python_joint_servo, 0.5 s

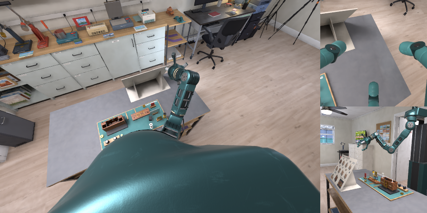R joints 43 29 109 45 -87 92, 557 -321 362, 61 -45 -65, -66 -75 -11, 89, tips 0 -55 153, 45 26 153, -45 26 153. Torso joints 841. Base. Camera 92 -24 858, 46 -17 -87, -35 -94 0
arm.servo_j([0.752, 0.505, 1.907, 0.791, -1.521, 1.606])
arm.gripper.move(0.089)
arm.move_thumb(0.000, -0.055, 0.153)
arm.move_index(0.045, 0.026, 0.153)
arm.move_middle(-0.045, 0.026, 0.153)
torso.move(0.841)
base.move(0.000, 0.000, 0.000)

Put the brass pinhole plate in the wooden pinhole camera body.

arm.servo_j([0.650, 0.717, 1.461, 1.080, -1.536, 1.403])
arm.gripper.move(0.085)
arm.move_thumb(0.000, -0.050, 0.152)
arm.move_index(0.044, 0.025, 0.153)
arm.move_middle(-0.044, 0.025, 0.153)
